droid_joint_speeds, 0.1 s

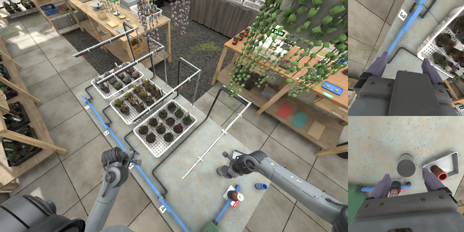R joints 69 38 -115 84 -50 -12 -118, 438 -258 148, 0 0 -100, 96 -29 0, 84. L joints -34 -5 5 134 37 -96 49, 234 289 250, 9 -8 -99, 99 5 9, 94. Torso joints 687. Base. Camera 220 26 1002, 45 19 -87, 40 -92 0

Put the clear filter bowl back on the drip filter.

[-0.13, -0.12, -0.02, -0.22, 0.12, 0.02, -0.07, 0.10, 0.00, 0.01, 0.01, 0.01, 0.00, -0.01, 0.00, 0.00, -0.002, 0.000, 0.000, 0.00]
